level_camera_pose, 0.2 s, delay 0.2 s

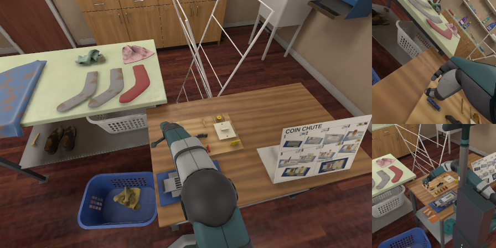R -99 736 434, 0 100 0, -32 0 95, 14, tips 15 26 124, 15 67 125, 6 43 75. Base. Head 85 55. Camera 825, 0 82 57, 100 0 0
R475684359500600500468500595014t500500500i500500500m500500500 B500500500 E500500

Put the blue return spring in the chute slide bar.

R475684358500600500468500595014 B521499452
